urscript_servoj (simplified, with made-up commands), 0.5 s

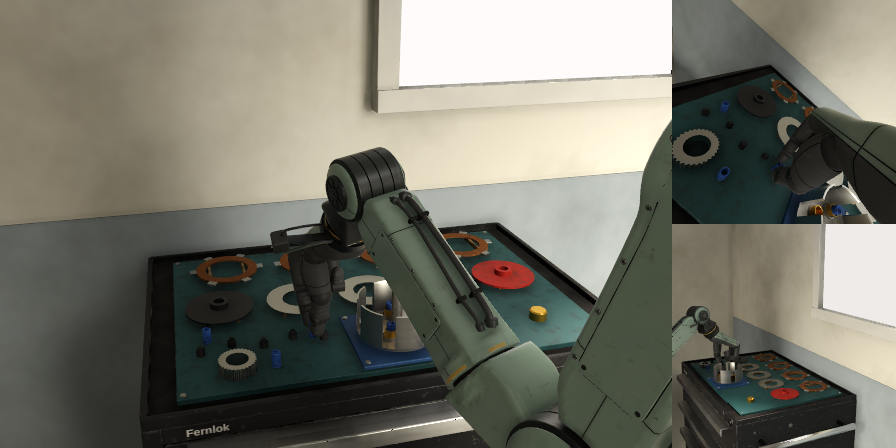R joints -13 8 116 -7 -88 10, 591 108 28, 0 0 -100, 100 1 0, 0, tips 20 42 149, 22 68 151, 8 52 82, -13 49 73. Torso joints 747. Base. Camera -142 362 476, 87 -34 -37, -37 -93 0
servoj([-0.2220, 0.1400, 2.0293, -0.1285, -1.5341, 0.1789])
rq_move(255)
set_thumb([0.020, 0.042, 0.149])
set_index([0.022, 0.068, 0.151])
set_middle([0.008, 0.052, 0.082])
set_ring([-0.013, 0.049, 0.073])
set_torso([0.747])
set_base([0.000, 0.000, 0.0000])

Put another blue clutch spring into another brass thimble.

servoj([-0.1652, 0.1974, 2.1438, -0.0851, -1.7041, 0.1033])
set_thumb([0.020, 0.047, 0.147])
set_index([0.023, 0.063, 0.149])
set_middle([0.008, 0.053, 0.080])
set_ring([-0.013, 0.050, 0.071])
set_base([0.000, 0.000, -0.0001])
